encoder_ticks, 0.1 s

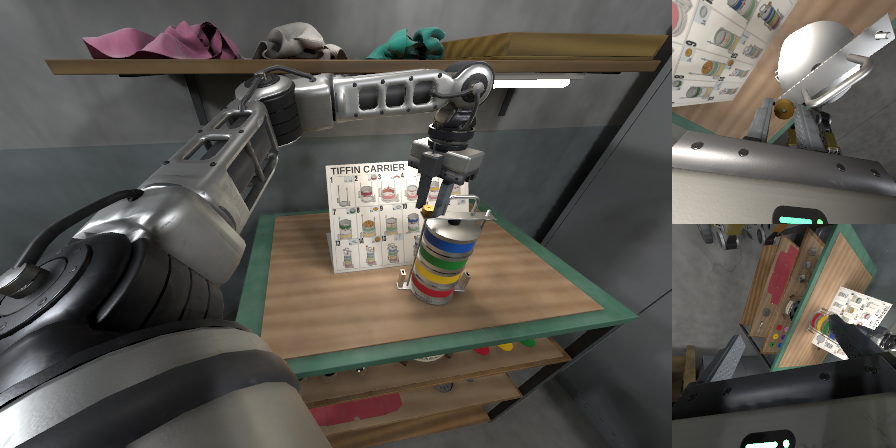R joints 143 89 -87 124 -35 103 -127, 222 -260 1267, 11 52 -85, -13 85 50, 110. L joints 110 42 -100 84 -76 95 35, 499 234 1119, 0 0 -100, -11 -99 0, 29. Torso joints 464. Base. Head 49 35. Camera 98 66 1353, 54 61 -58, 75 -66 0
3680,3058,1061,3464,1650,3220,607,110,3303,2528,911,3002,1188,3132,2441,29,464,0,0,2048,2601,2452

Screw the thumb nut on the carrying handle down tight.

3681,3056,1062,3462,1651,3221,607,110,3318,2525,890,3001,1199,3124,2680,29,463,0,0,2048,2600,2452
